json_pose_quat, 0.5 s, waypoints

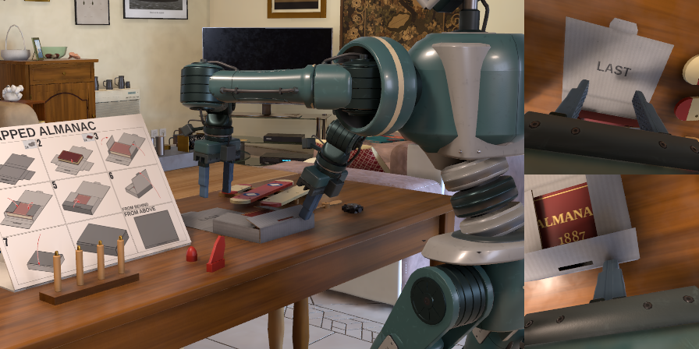R 340 162 42, 44 16 -88, 34 -94 0, 0. L 536 289 73, 7 3 -100, 34 -94 0, 66. Base. Camera -1149 1112 445, 86 -48 -18, -49 -87 0
{"right": {"position": [0.340, 0.162, 0.042], "rotation": [0.042, -0.955, -0.168, -0.240], "gripper": 0.000}, "left": {"position": [0.536, 0.289, 0.073], "rotation": [0.008, -0.984, -0.172, -0.035], "gripper": 0.066}, "base": [0.000, 0.000, 0.000]}

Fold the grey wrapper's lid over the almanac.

{"right": {"position": [0.343, 0.162, 0.033], "rotation": [0.041, -0.957, -0.168, -0.233], "gripper": 0.001}, "left": {"position": [0.618, 0.319, 0.049], "rotation": [0.013, -0.982, -0.172, -0.072], "gripper": 0.019}}
